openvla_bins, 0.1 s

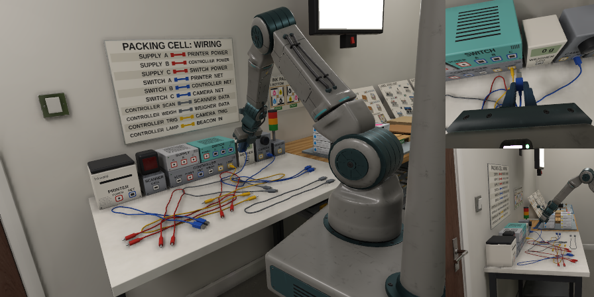R 86 1 1156, -17 67 73, 89 -20 40, 15. Base. Camera 415, -10 -96 -25

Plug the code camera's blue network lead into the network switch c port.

123 129 135 128 124 127 0 128 128 128
